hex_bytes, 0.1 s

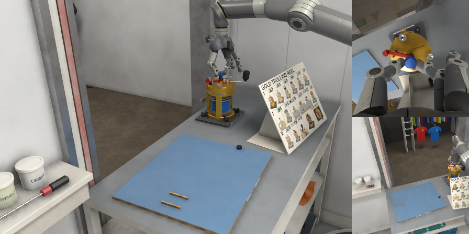R 194 482 1568, 0 100 0, 83 0 56, 25, tips 0 -25 176, 30 102 174, 0 23 178, -30 96 176. Base. Camera 1522, -2 41 91, 100 4 0

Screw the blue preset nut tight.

8008008007FF8007C0EE98007C08198007CD81A80085A826800800800800800800
